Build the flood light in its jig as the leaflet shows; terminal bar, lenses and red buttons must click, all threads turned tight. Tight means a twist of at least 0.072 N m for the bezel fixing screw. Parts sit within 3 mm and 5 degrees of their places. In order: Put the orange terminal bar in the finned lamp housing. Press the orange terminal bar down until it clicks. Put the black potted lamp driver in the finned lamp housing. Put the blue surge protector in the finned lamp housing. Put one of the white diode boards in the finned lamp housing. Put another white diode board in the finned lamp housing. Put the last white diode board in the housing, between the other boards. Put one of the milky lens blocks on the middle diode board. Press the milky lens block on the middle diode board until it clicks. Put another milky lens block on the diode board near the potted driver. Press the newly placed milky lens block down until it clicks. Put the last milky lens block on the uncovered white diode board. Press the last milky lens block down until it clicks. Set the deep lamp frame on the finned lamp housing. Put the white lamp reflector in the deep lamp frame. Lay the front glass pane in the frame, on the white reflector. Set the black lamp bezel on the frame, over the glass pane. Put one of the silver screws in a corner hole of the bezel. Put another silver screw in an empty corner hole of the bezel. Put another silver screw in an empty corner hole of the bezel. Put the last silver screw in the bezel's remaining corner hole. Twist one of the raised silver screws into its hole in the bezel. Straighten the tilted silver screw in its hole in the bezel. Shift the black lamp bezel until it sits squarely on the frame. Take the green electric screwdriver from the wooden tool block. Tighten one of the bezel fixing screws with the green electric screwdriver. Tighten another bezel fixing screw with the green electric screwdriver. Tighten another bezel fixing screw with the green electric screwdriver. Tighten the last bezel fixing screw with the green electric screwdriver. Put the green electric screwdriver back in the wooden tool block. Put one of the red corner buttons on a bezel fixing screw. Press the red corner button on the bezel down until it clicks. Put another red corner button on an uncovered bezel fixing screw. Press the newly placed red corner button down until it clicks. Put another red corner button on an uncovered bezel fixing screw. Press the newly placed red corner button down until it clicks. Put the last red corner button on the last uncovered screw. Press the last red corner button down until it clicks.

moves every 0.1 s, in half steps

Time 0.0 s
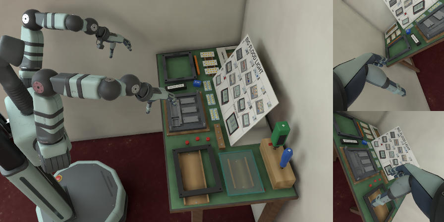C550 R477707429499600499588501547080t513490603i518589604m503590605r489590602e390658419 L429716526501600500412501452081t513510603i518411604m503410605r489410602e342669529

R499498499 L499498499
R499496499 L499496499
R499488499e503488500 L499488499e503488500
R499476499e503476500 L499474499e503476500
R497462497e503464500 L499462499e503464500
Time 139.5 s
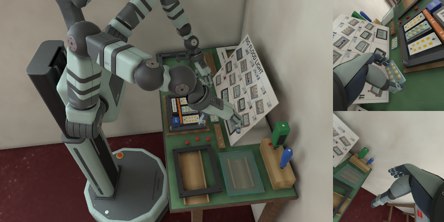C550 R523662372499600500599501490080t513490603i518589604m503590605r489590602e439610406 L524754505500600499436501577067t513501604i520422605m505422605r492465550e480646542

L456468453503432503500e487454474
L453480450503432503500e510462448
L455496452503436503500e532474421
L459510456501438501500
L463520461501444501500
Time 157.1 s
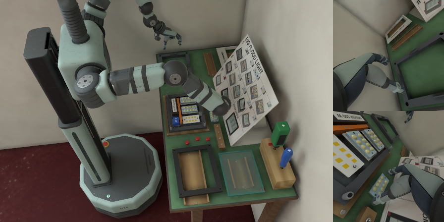C550 R534765465499600501497499600078t513493604i519582606m505586606r492533556e493672436 L490743567501600500407501464076t513505605i520417605m505417606r492466555e443629565

R499516499
R499514499
R497510500
R497506500
hold
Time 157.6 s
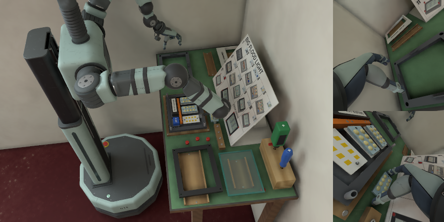C550 R534769465499600502497498600078t513493604i519582606m505586606r492533556e493675435 L490743567501600500407501464076t513505605i520417605m505417606r492466555e443629565

hold
Rt500502500m500499500
Rt500505500i501500499m500496500
Rt500506500i501500499
Rt500505500i500501499m500495500
Rt500505500i500502498m500495500
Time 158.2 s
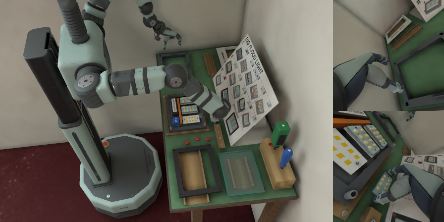C550 R534769465499600502497498600071t513498604i520580607m505582605r492533556e493675435 L490743567501600500407501464076t513505605i520417605m505417606r492466555e443629565

Rt500506500i500503498m500495500
Rt500501500i500507498m500495500
Rt500502500m500500499
Rt500507501i500503499m500498500r500500499
Ri500502500r500500497
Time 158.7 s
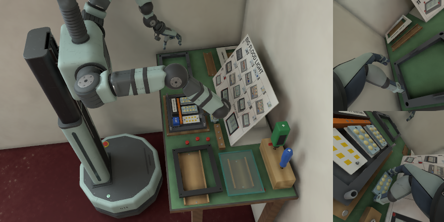C550 R534769465499600501497499600070t513499604i519583606m505580605r492533556e493675435 L490743567501600500407501464076t513505605i520417605m505417606r492466555e443629565

R497500500
Rm500497500
Rr500500498
hold
Rr500501498
hold
R497496500
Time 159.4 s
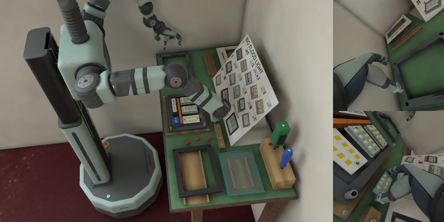C550 R534769465499600501497499600069t513500604i520585606m505580605r492534551e493675435 L490743567501600500407501464076t513505605i520417605m505417606r492466555e443629565

R497490500
R497476500500504500500
R494462500500512500500
R490456498500528500500
R483456496500546500500e481428530
